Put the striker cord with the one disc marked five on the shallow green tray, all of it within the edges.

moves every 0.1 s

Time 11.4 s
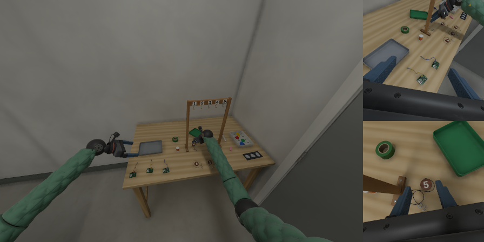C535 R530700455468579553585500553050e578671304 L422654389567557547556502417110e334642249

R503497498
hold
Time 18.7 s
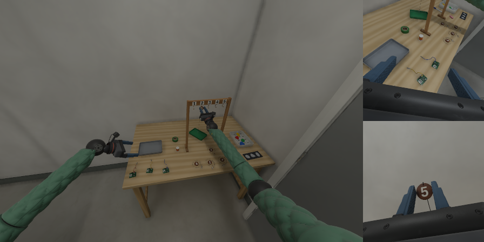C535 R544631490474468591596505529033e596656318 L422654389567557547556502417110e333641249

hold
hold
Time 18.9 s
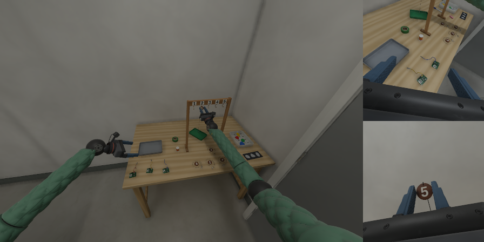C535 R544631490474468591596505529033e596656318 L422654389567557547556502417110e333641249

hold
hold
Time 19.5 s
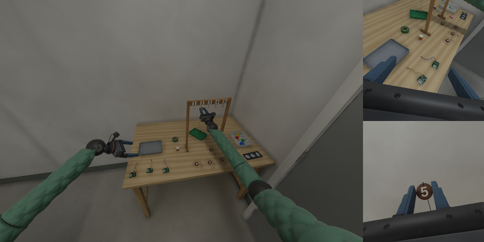C535 R544635490473472592596505529033e595656318 L422654389567557547556502417110e333642249

R499533508487500495500
R498538518484500495500
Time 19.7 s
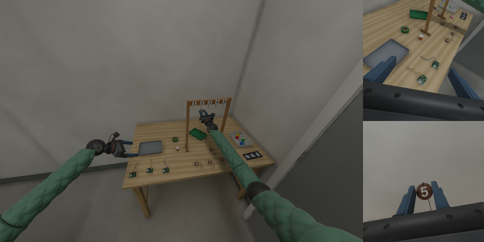C535 R544642492473481594596504529033e593657318 L422653389567557547556502417110e333642249

R496539527483500495500
R495537533483500494500
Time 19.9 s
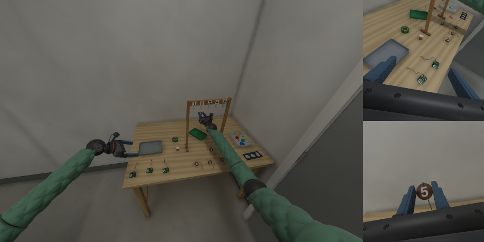C535 R543650497472493596596504528033e589655321 L422653389567557547556502417110e333642249

R490536534483499494500
R485535530483499494500e473464540
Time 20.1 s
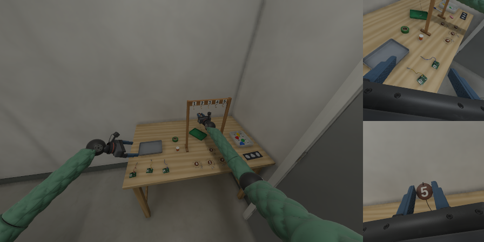C535 R541658505471506596596503529033e586649328 L422654389567557547556502417110e333642249

R478536519482500494500e462473532
R471538507481500493500
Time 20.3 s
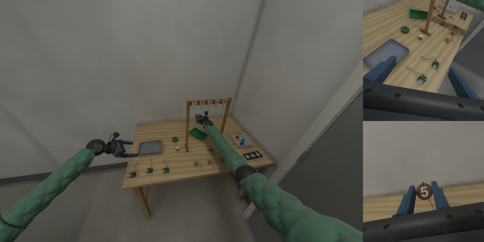C535 R537666510471518594596502529033e580645334 L422654388567557547556502417110e333641248

R471541491480500493500
R477540479481500493500
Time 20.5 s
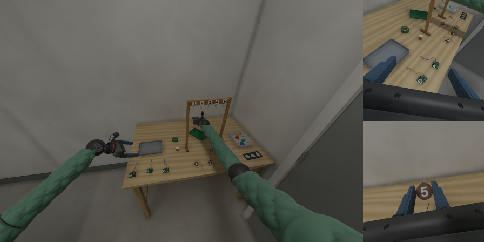C535 R532672510472529592596502529033e571645335 L422654388567557547556502417110e333641248

R491540469482500494500
R504539465483500495500 L502498499
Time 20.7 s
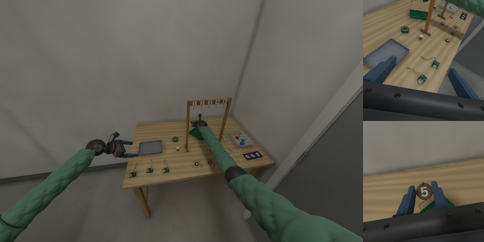C535 R529683504474545586596501528033e569649332 L422654388567557547556502417110e334641248

R517538466483500495500
R525537470484500495500
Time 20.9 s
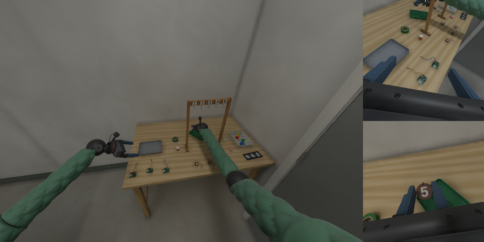C535 R531691497476556579596501528033e571652329 L422653388567557547556502417110e334642249

R529534478485500495500
R531535483485500495500
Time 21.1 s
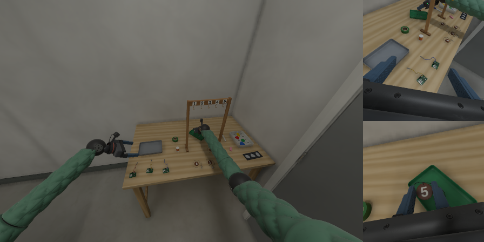C535 R535697493478562575596500528033e574653327 L422653389567557547556502417110e333642249

R524530491487500496500e505480518
R519526496490500497500e503475523
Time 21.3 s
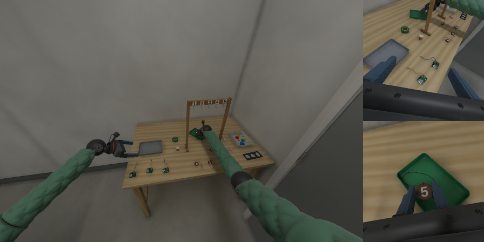C535 R542706490481572567596500528033e577651329 L422654389567557547556502417110e333642249

R513520499492500498500e496475523
R508514499494500499500 L501498498
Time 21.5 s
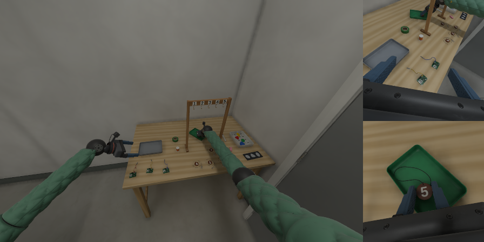C535 R544710490482575563596500528033e578647332 L422654389567557547556502417110e333642249

R504508498496500499500
R503504498498500499500e492486513
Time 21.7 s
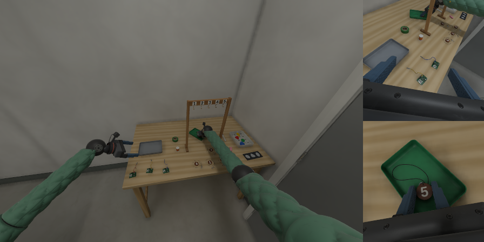C535 R546713490482578560596500528033e577645333 L422654388567557547556502417110e333641248

R501500498e494487512
Re493489510 L501498499
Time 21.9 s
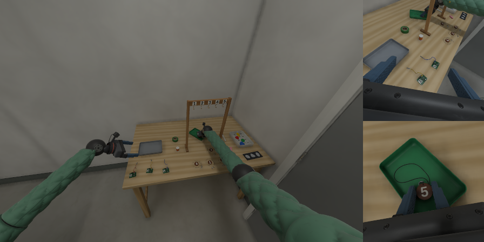C535 R546714490483578560596500528033e578644334 L422654388567557547556502417110e333641248

hold
hold
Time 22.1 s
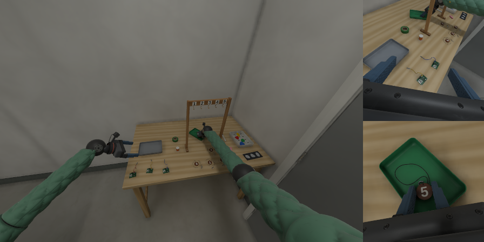C535 R546714490483579559596500528033e578644334 L422654388567557547556502417110e333642249

hold
hold
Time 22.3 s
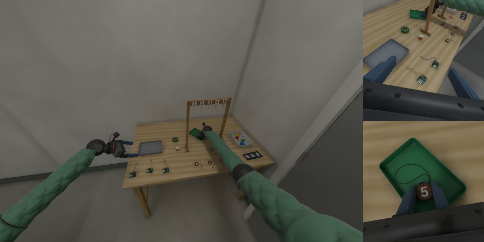C535 R546714490483579559596500528033e578644334 L422654388567557547556502417110e333642248

hold
R502498499
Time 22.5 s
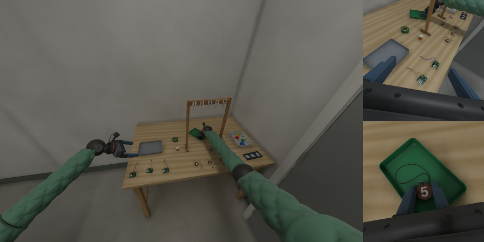C535 R546714490483579559596500528033e578644334 L422654388567557547556502417110e333642248

hold
hold
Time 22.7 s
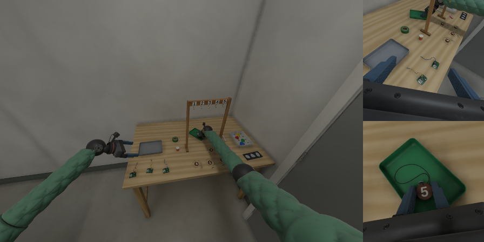C535 R546714490483579559596500528033e578644335 L422654388567557547556502417110e333642249

hold
R501498498500500500514
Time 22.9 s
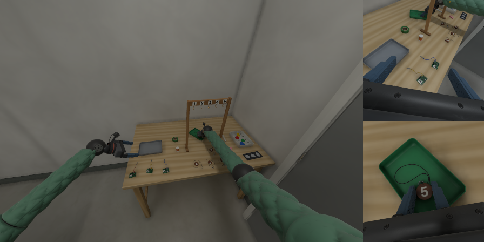C535 R546714490483579559596500528033e578644334 L422654388567557547556502417110e333642248

hold
hold
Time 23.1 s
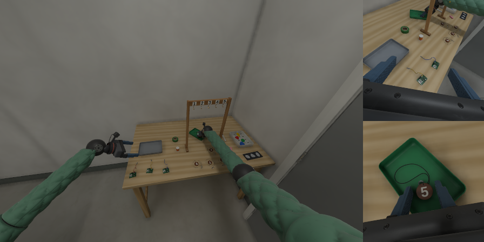C535 R546714490483579559596500528047e578644334 L422654388567557547556502417110e333642248

hold
R501495498
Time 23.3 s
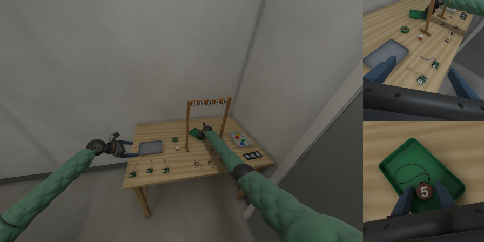C535 R546714490483579559596500528047e578644334 L422654388567557547556502417110e333642248

R501491498
R502484496
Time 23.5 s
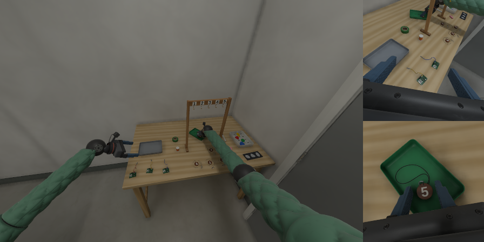C535 R546712490483579559596500528047e579645334 L422654388567557547556502417110e333642248

R503475492
R505466486
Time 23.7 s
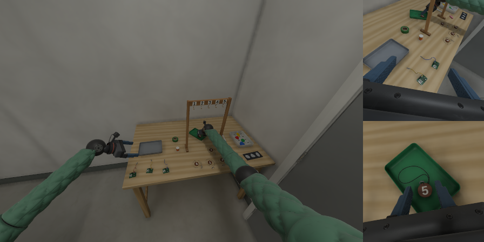C535 R547706488483579559596500528047e582646332 L422654388567557547556502417110e333642248

R506459480
R507458476e520508487
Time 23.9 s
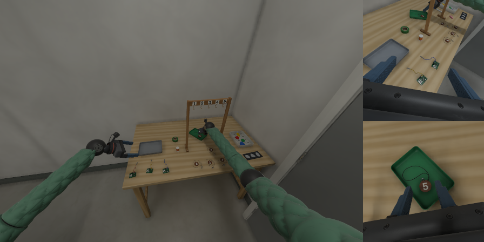C535 R548698484483579560596499528047e588648329 L422654388567557547556502417110e333642248

R507460475e518508487
R506469479
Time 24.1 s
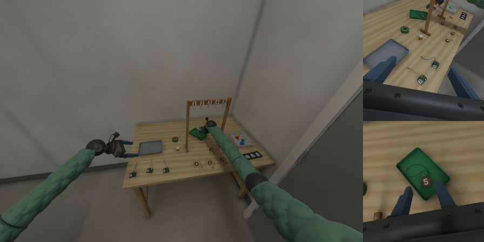C535 R549690479483578560596500528047e593650325 L422653388567557547556502417110e333641249

R506478485
R503487491
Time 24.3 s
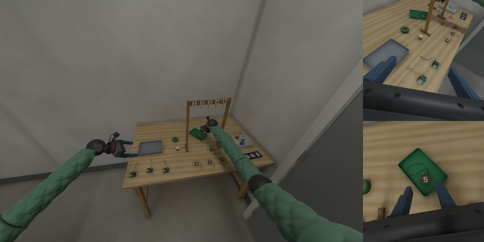C535 R550686477483578560596500528047e596651323 L422653389567557547556502417110e333642249

hold
hold
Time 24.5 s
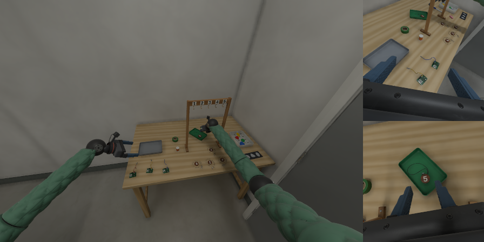C535 R550686476483579559596500528047e597651322 L422654389567557547556502417110e333642249

hold
hold
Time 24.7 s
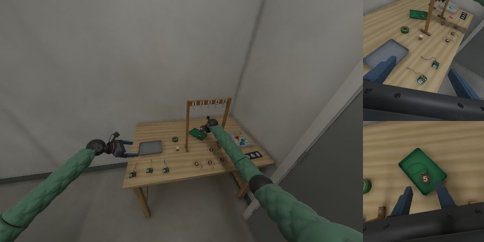C535 R550686476483579559596500528047e597651322 L422654389567557547556502417110e333642249

hold
hold
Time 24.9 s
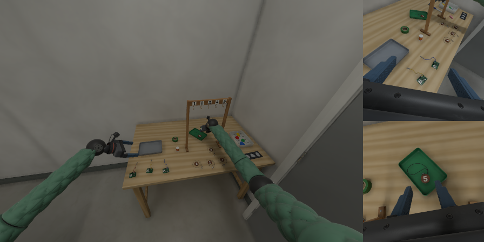C535 R550686476483579559596500528047e597651322 L422653389567557547556502417110e333642249

hold
hold
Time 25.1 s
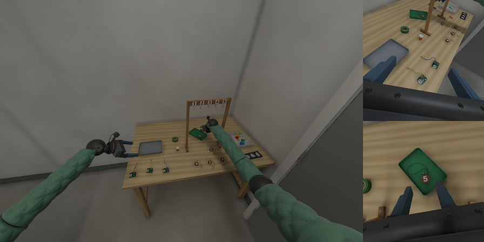C535 R550686476483579559596500528047e597651322 L422653389567557547556502417110e333642249

done
